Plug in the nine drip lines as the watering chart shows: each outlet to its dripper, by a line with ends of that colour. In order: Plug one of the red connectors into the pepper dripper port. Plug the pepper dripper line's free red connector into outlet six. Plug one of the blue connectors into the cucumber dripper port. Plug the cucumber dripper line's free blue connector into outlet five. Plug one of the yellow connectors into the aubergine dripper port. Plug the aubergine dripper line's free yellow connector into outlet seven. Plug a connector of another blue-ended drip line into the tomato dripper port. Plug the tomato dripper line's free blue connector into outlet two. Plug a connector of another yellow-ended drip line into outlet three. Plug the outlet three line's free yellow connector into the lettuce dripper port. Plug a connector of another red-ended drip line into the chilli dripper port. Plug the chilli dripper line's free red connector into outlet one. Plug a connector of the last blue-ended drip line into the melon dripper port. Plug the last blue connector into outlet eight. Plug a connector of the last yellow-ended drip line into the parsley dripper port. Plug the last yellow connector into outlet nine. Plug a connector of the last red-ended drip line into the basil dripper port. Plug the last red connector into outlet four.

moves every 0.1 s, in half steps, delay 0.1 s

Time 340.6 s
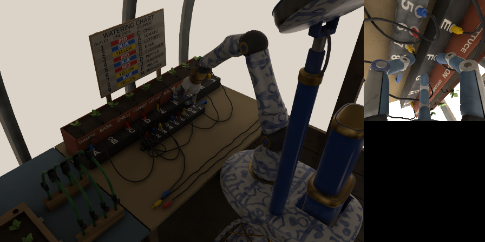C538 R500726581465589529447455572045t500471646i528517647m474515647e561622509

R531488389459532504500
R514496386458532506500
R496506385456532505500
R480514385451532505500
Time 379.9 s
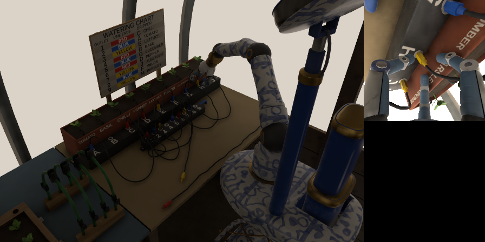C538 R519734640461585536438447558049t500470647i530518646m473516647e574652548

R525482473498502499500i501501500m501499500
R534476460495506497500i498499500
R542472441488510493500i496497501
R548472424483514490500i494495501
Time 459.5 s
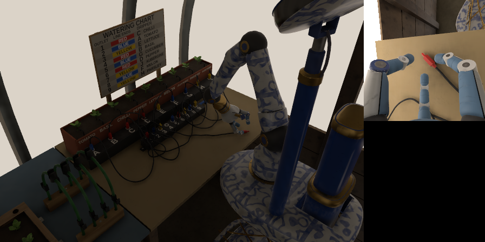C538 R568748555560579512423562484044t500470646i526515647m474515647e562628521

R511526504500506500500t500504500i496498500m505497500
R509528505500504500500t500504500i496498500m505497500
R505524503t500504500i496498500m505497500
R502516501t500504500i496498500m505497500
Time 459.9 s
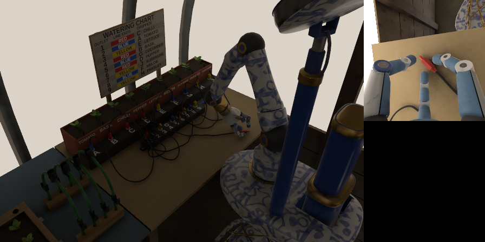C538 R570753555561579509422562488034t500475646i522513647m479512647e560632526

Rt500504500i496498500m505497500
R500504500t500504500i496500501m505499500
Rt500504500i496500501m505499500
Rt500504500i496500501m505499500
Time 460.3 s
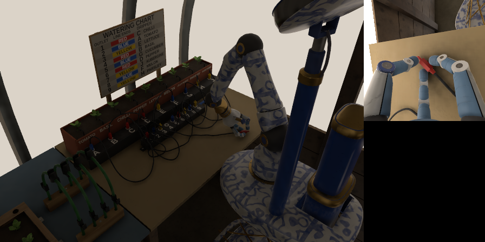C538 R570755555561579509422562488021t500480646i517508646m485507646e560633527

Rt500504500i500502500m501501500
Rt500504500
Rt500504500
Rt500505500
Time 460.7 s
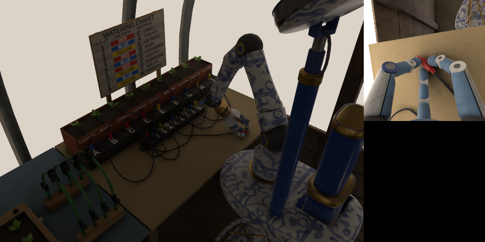C538 R570755555561579509422562488015t500485646i516507646m487506647e560633527

Rt500505500
Rt500502499i497501500m504499499
Rt500504497i493498497m508497496
Rt500505497i492497497m509496496
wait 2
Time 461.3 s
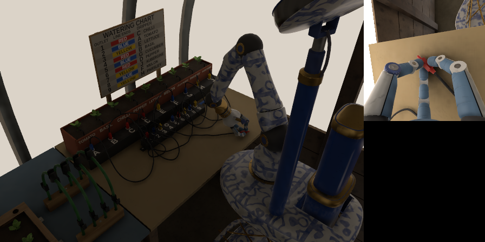C538 R570755555561579509422562488010t500490645i515506645m489505646e560633527

Rm507499498
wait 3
R500492500
R497482501502502501500
R488466500504504505500m505498497
R475450500508506509500t500502499i494499498m506498497
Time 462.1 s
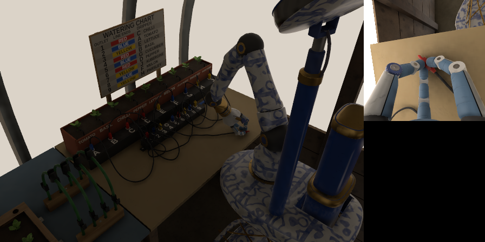C538 R570754556561579509422562488005t500492644i513505645m491504646e560632526

R457434499516508516500t500503499i493498497m507497496
R438426499522510522500i492498497m508497496
R423424498526510531500t500504498i491497496m509496495
R413426499528510539500i490497495m511496494
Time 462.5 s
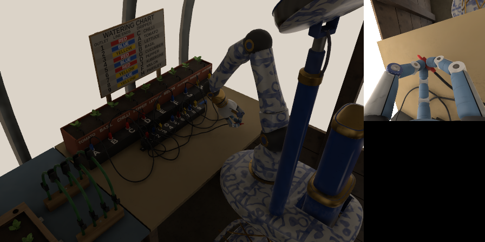C538 R560740556552584516415553500005t500493644i513505645m491504645e565623513

R406436500527508545500t500505497i489496494m512495493
R402450499525504549500t500506497i488496494m513495493
R394464500520502555500i487495493m514494492
R390472500515500559500t500506496i486495492m515493491
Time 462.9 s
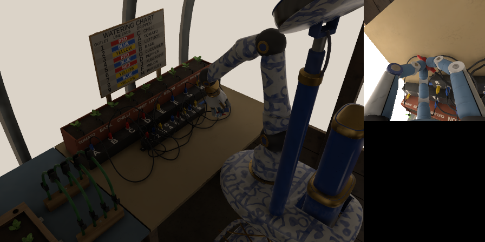C538 R539726556524592532403520513004t500494644i513505645m491504645e571615496

R389478501510500563500t500507496i485494492m516493490
R386482502505502567500i484493491m517492489
R386482502500504569500t500508495i483493490m518492488
R389486501496506567500t500509495i482493489m519491487
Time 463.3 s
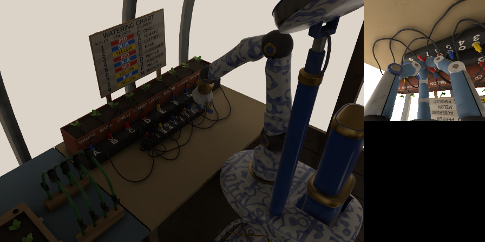C538 R513721556481590540405473515003t500495643i513504645m491504645e573614490

R400496506497512563500i481492489
R412514505492516558500
R428536505490518550500
R451556509493520540500
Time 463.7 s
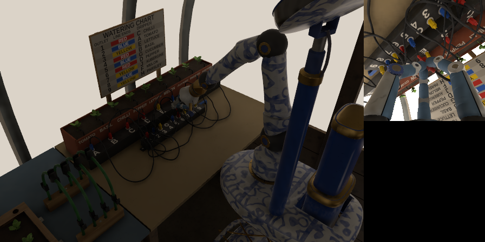C538 R489719557446574540429435525002t500496643i513504645m491504645e569616495

R472570509496520528500i481493488
R485574510496522519500
R492568509500520509500
R494556506500516500500
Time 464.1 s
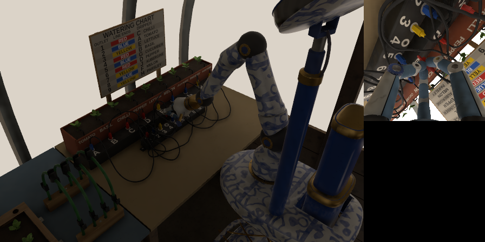C538 R481732559438562547450422538002t500496643i512504645m490504645e555623506

R497536501500512496500
R500520500500506496500
R500508500499502497500
hold
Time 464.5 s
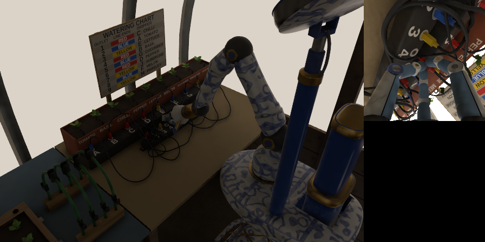C538 R481740560443563552453422542002t500496643i512504645m490504645e546627508

R500500500
hold
hold
R500502500497500501500
R502504501495500502500
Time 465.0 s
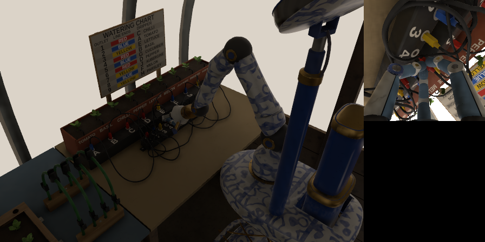C538 R481741560443564552453423543002t500496643i512504645m490504645e546628508

R502508501493500501500
R503510499495500502500
R501510498
R500508500
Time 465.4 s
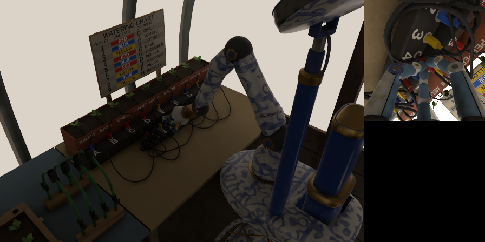C538 R481742560443565550454424546002t500496643i512504645m490504645e547628510

hold
Rt500508495
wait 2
R500506500
R500510500
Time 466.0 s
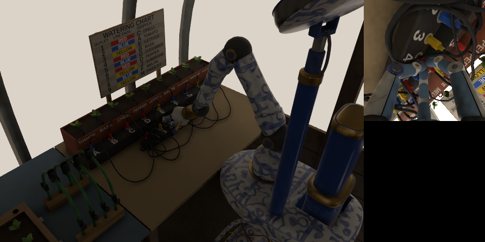C538 R481743560442565550454424546002t500496643i512504645m490504646e547629511

R500514500
R501514498
hold
R500506500
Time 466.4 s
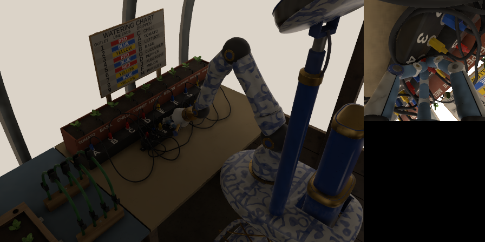C538 R481745560442565550454424546001t500498641i512505645m491505646e545630512

hold
hold
R500504500t500504497i483493489m517490488
R500500500t500496501i491497495m508496494
R502496501495500493500t500487504i500502500m498502500
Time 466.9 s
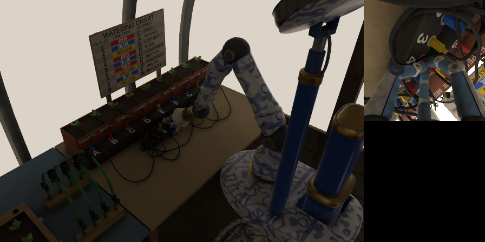C538 R481745560442565550454424546001t500498641i512505645m491505646e545630512

R502488501491500488500t500485505i503505502m494505502
R499474502486502480500i504505502m494505502
R495466504481502473500i504505502
R491476504480500475500
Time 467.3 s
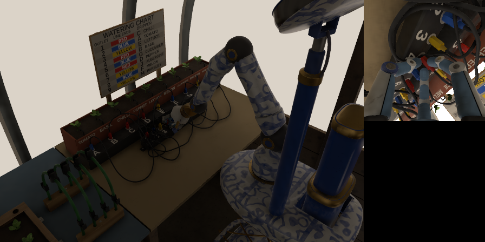C538 R481743560449573546448432551016t500484646i515507646m486508646e547627508

R491490504484500479500i500501500
R494498503492500486500i499499500
hold
R502500501
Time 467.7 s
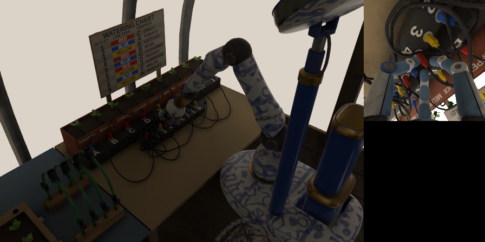C538 R480740560461585536438447558021t500482647i516510647m484509647e544626501

Rm501500500
hold
hold
R506500494t500498500i502501500m498501500
R511498488
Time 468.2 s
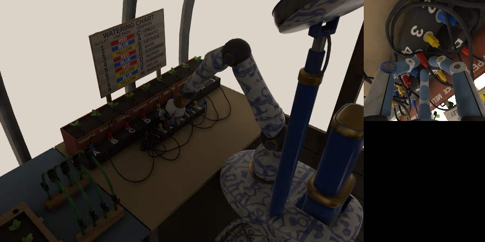C538 R480740560461585536438447558020t500482647i515509647m485509647e544626501

R518496480497500498500
R522496473496498495500
R518500469491494488500
R511502469486490480500
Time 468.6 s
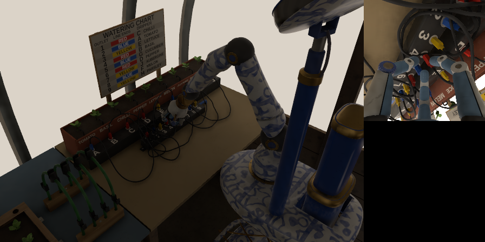C538 R484739556462586535437449558024t500480647i517510647m483510647e546624498

R504502468484488475500
R503504467481488473500
R502506469481488473500
R501506473483488474500
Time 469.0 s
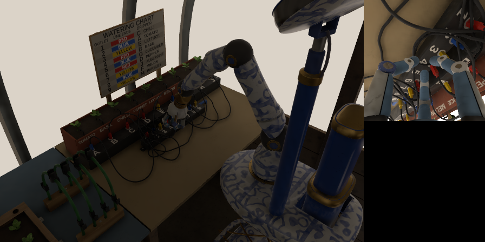C538 R486740548476595521424468557024t500480647i517510647m483510647e544624496

R500502479488492481500
R501502487491494488500
hold
hold
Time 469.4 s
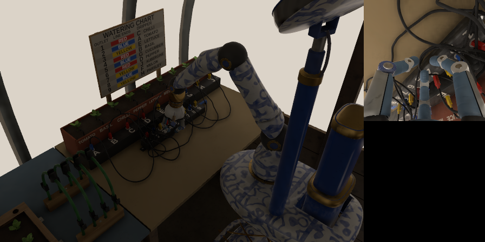C538 R486741543489599510417485554024t500480647i517510647m483510647e540627496

R500500500
hold
hold
R501504498504500505500
R502510497510500510500
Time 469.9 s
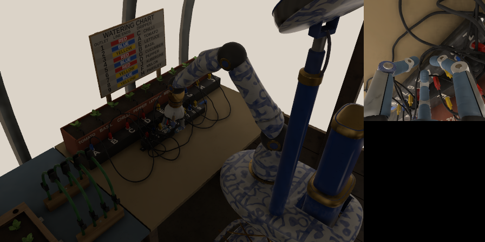C538 R486741543489599510417485554024t500480647i517510647m483510647e540627496

R505516496518500517500
R507520495521500523500
R507520495521500523500
R504520498519500520500
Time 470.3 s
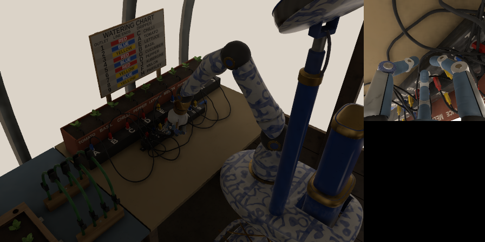C538 R487745543475594523420467551024t500480647i517510647m483510647e542625494

R498520499512500511500
R498518503504500505500
R498510503501500503500
R499504502
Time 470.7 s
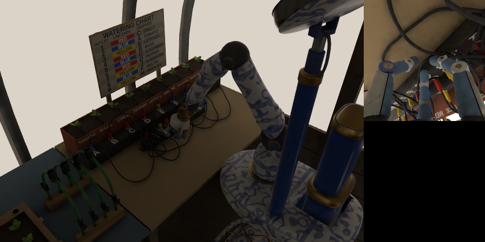C538 R487749543468590530423457548024t500480647i517510647m483510647e542625494

hold
hold
hold
R499504502t500505500i495497500m505497500
R496506502t500506500
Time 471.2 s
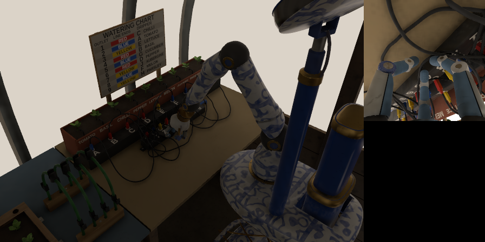C538 R487749543468590530423457548024t500480647i517510647m483510647e542626495

R497504501i494497500m505497500
R500502500t500506499i494497499m506497499
Rt500505499i494497499m505497499
Rt500505500i495497500m505497500
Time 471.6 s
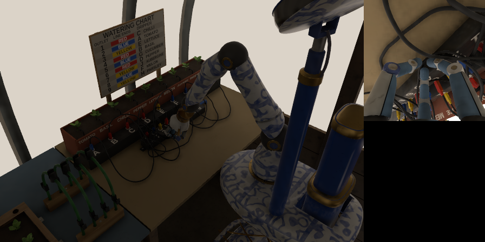C538 R486750544468590530423457548010t500487647i511507647m489507647e541626496

Rt500505500i495496500m504497500
Rt500506499i495496499m505497499
Rt500507499i493495499m506496499
Rt500503499i492495498m507496499
